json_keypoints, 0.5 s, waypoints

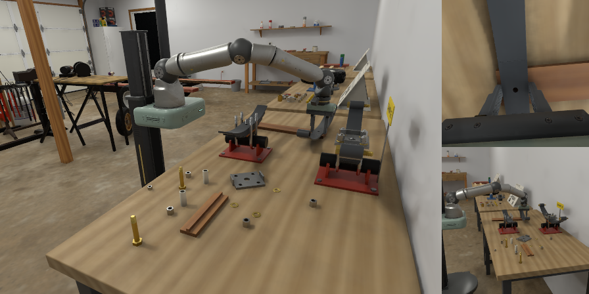R 723 139 826, 0 0 -100, -99 15 0, 45. Base. Camera 825 -1080 1216, -40 84 -37, 91 42 -3
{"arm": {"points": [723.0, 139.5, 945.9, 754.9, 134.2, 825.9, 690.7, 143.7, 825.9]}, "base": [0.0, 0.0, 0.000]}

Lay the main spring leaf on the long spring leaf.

{"arm": {"points": [706.7, 117.7, 1000.3, 734.0, 113.9, 880.3, 679.7, 121.4, 880.2]}, "base": [0.0, -0.1, 0.000]}
